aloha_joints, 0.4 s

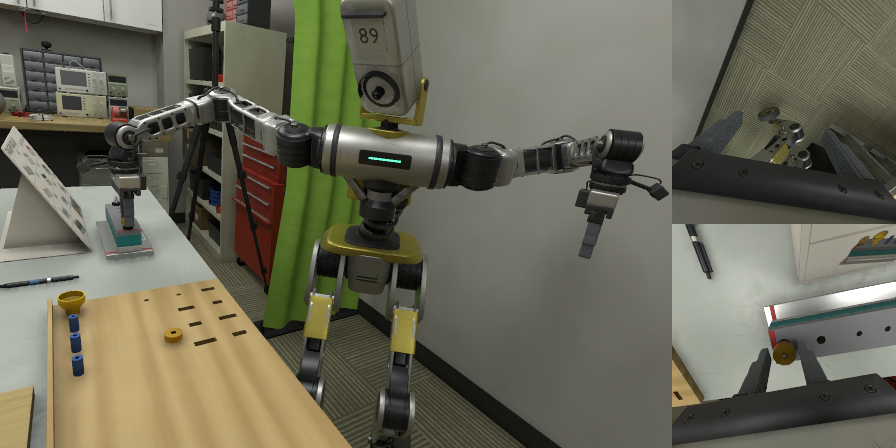R joints 65 128 -87 99 -77 71 -164, 127 -623 98, 0 0 -100, -72 -69 0, 38. L joints 80 128 -64 133 -73 99 -112, 170 450 207, 0 0 -100, 87 -50 0, 110. Torso joints 311. Base. Camera 1013 -12 441, -95 -9 -30, -12 99 11
[1.403, 2.228, -1.112, 2.313, -1.274, 1.734, -1.960, 1.00, 1.143, 2.229, -1.523, 1.735, -1.350, 1.245, -2.863, 0.34, 0.311, 0.000, 0.000, 0.000]

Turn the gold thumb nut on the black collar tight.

[1.403, 2.228, -1.113, 2.313, -1.275, 1.734, -1.960, 1.00, 1.142, 2.229, -1.522, 1.736, -1.350, 1.245, -2.863, 0.15, 0.311, 0.000, 0.000, 0.000]
